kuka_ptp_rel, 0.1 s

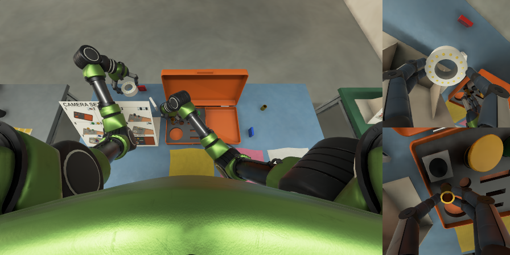R joints -38 10 94 25 -76 137, 442 113 75, -1 -4 -100, -16 -99 4, 18, tips 0 -17 145, 12 18 146, -12 17 146. L joints 22 23 98 43 -109 115, 575 340 203, 0 -1 -100, 47 -88 0, 72, tips 0 45 145, 12 -44 146, -12 -44 146. Torso joints 724. Base. Head 0 69. Camera 90 2 854, 36 0 -93, 0 -100 0

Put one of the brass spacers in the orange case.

R: PTP_REL {A1 0.05, A2 -0.07, A3 -0.22, A4 0.06, A5 0.25, A6 -0.18}
R: GRIP(3.0)
L: GRIP(56.9)
